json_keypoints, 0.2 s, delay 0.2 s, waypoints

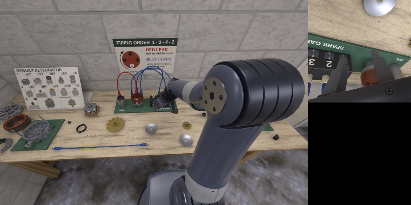R 483 108 143, 28 32 -90, -67 74 6, 39. Base. Head -2 46. Camera 21 150 663, 69 -3 -72, -4 -100 0
{"arm": {"points": [449.6, 69.0, 251.4, 503.1, 85.6, 141.2, 463.7, 129.7, 144.7]}, "base": [0.0, 0.0, 0.000], "head": [-0.039, 0.802]}

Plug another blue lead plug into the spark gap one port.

{"arm": {"points": [409.6, 144.5, 236.8, 426.9, 132.5, 114.4, 372.1, 165.1, 120.2]}, "base": [0.0, 0.2, 0.000]}
